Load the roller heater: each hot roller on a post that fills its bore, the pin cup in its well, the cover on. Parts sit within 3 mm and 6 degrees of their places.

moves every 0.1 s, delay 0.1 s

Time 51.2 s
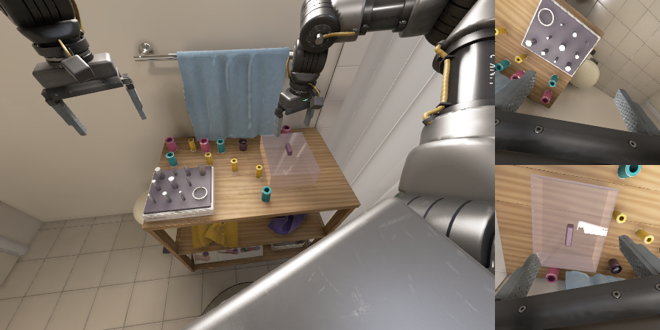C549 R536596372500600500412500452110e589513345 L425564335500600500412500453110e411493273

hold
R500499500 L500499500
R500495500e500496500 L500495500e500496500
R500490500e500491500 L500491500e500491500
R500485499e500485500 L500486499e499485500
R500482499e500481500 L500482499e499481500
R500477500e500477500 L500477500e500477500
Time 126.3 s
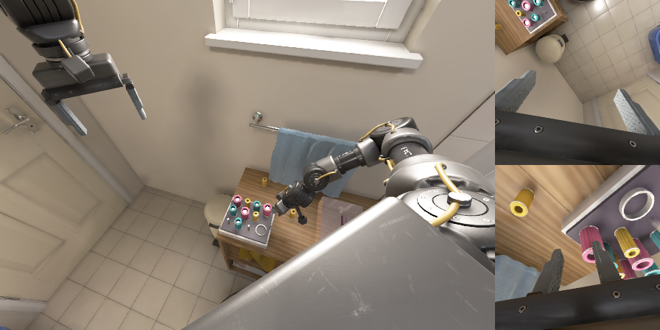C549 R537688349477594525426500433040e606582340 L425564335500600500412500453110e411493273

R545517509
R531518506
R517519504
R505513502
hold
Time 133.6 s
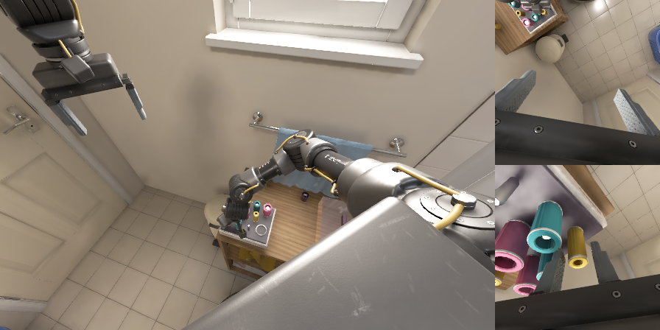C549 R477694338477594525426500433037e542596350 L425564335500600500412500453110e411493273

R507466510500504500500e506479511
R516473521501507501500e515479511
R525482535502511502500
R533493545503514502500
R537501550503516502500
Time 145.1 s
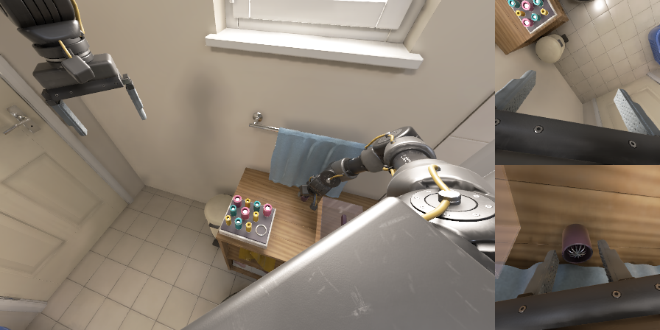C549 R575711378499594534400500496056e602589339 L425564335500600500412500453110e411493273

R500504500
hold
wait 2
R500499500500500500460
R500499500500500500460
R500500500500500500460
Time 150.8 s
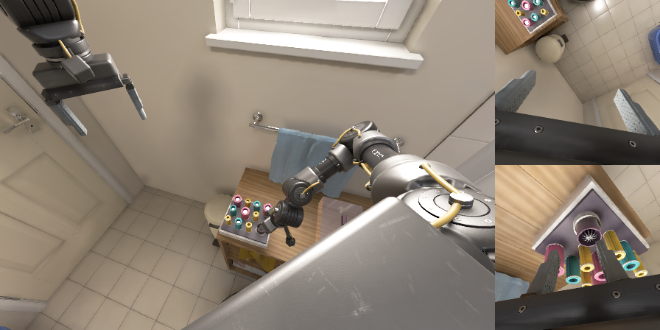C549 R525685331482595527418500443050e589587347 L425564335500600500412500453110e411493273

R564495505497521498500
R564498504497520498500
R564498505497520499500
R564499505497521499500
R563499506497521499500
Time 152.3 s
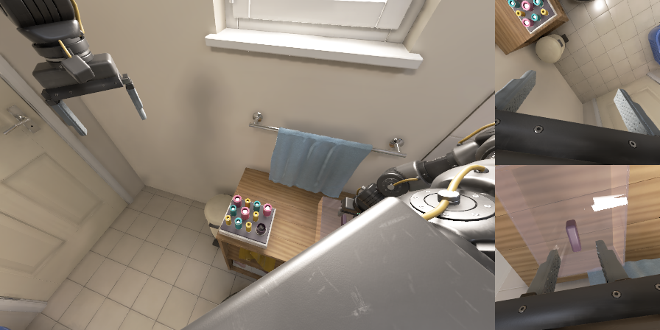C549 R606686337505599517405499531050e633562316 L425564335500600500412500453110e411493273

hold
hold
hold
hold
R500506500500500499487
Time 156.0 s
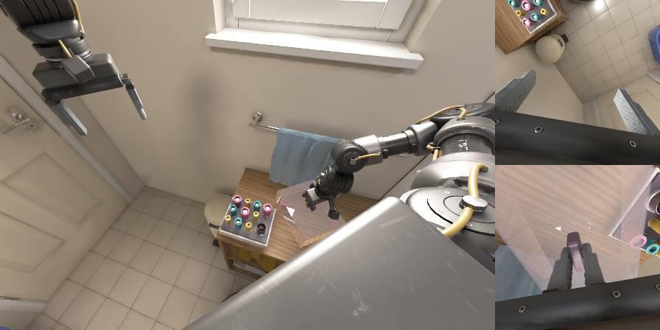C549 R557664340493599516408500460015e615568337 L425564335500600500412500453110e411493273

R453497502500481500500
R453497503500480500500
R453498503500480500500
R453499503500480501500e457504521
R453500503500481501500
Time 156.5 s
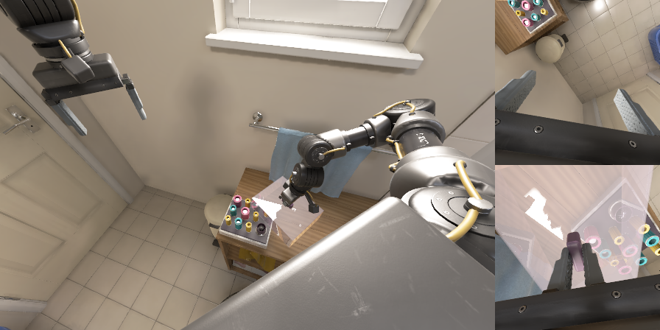C549 R534663342489599513427500432015e594572349 L425564335500600500412500453110e411493273

R453501502500481501500
R453501502500480500500
R454501502500480500500
R454501503501481500500
R460501502501484501500
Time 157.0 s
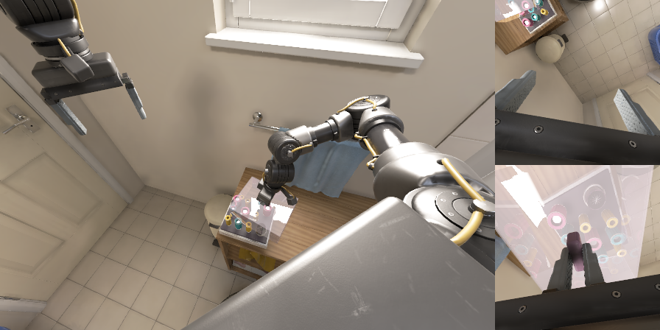C549 R511664343485599508454500411015e573574356 L425564335500600500412500453110e411493273

R469501501500487500500
R481501501500491500500
R491500500
hold
hold
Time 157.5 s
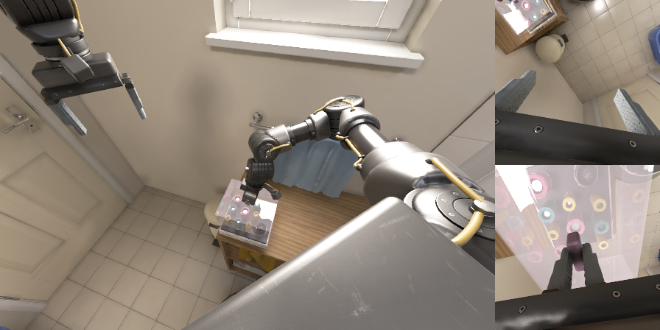C549 R499665344484599505469500405015e565575357 L425564335500600500412500453110e411493273

hold
R500505500
R500512500
R501521500e500511497
R501526500e500513496
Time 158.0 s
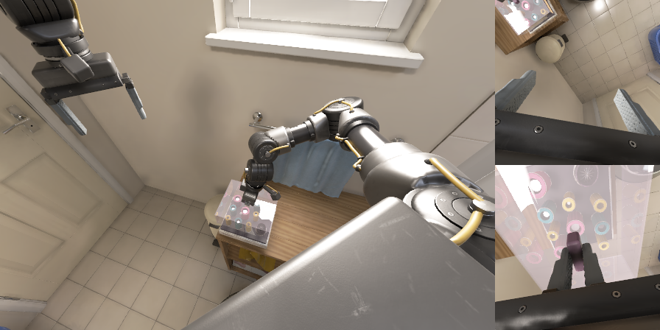C549 R499668344484599505469500405015e565578357 L425564335500600500412500453110e411493273

R501528500e500516495
R500527500e500517495
R500523500e499515495
R500517500e499511496
R500512499e500508497
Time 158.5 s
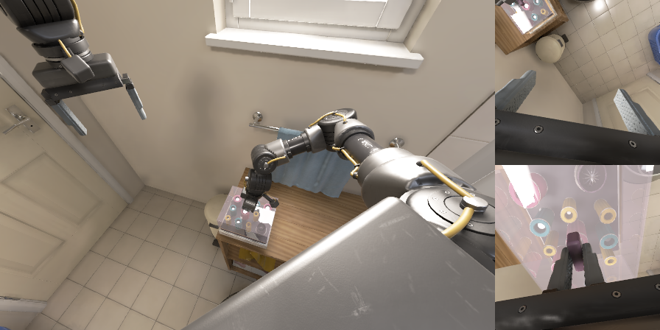C549 R500681344484599505469500405015e565586354 L425564335500600500412500453110e411493273

R500509499e500506498
R500508499e500504499
R500507500
R500504500
hold
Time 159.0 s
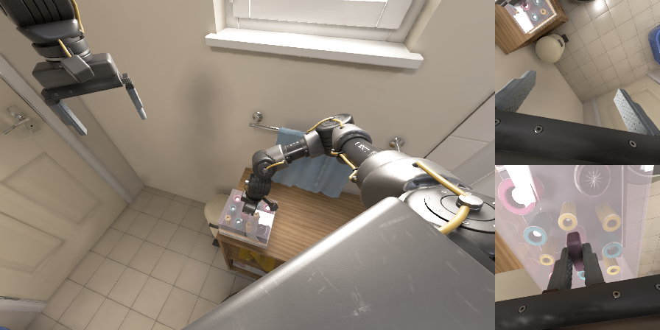C549 R499686344483598506469500405015e564588354 L425564335500600500412500453110e411493273

hold
R500501500500500500534
hold
hold
hold
hold
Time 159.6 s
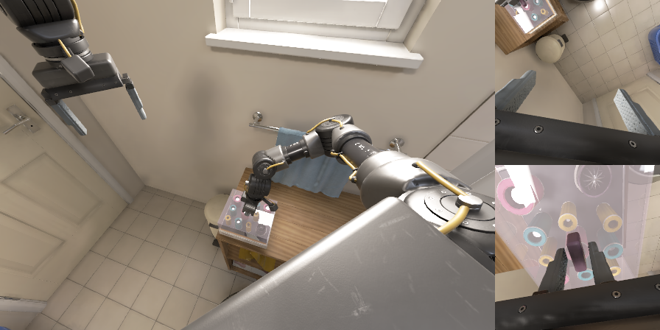C549 R500686344483598506469500405045e564588353 L425564335500600500412500453110e411493273

hold
R500494500
R500485500
R499475497
R497469491
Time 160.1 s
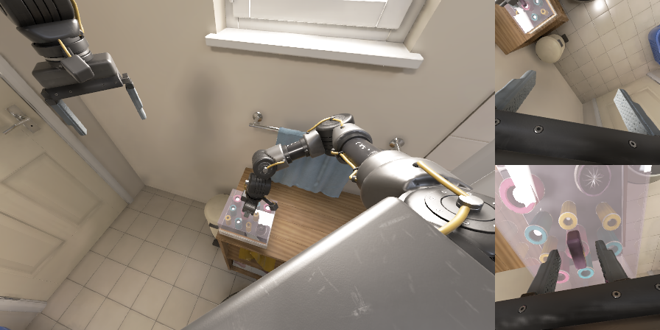C549 R499682344483598506469500405049e565585354 L425564335500600500412500453110e411493273

R495467482
R491467472
R488471465e474487506
R487476462e467489505
R489481466
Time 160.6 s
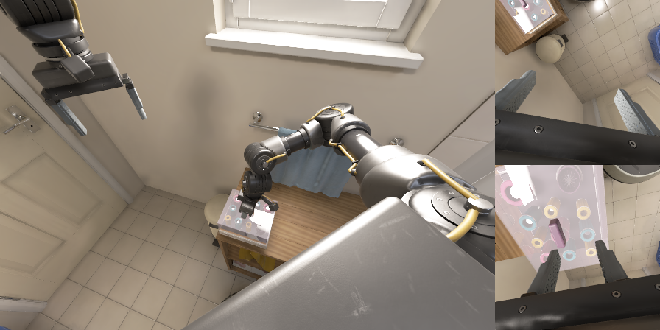C549 R496667332483598506469500405049e556579357 L425564335500600500412500453110e411493273

R491487472e470492502
R495492483e478490502
R498496492e488494501
R500499497
hold
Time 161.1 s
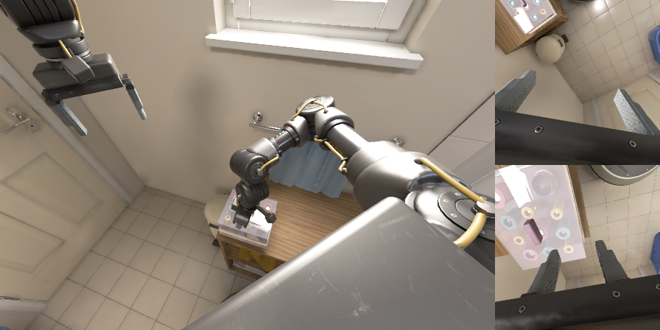C549 R493662323483598506469500405049e547576358 L425564335500600500412500453110e411493273

hold
hold
hold
hold
hold
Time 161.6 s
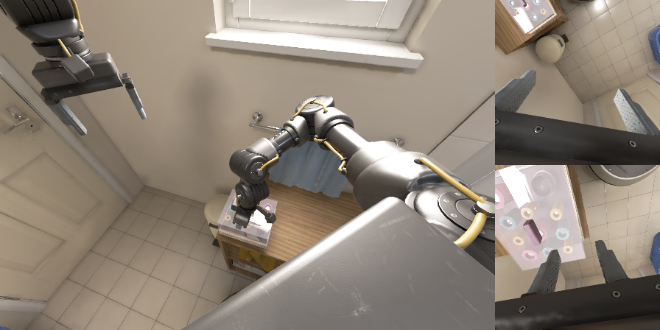C549 R493662323483598506469500405049e547576358 L425564335500600500412500453110e411493273

hold
hold
hold
hold
hold
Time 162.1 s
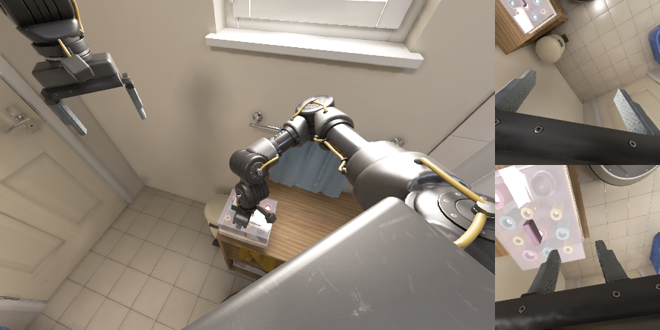C549 R493662323483598506469500405049e547576358 L425564335500600500412500453110e411493273

done
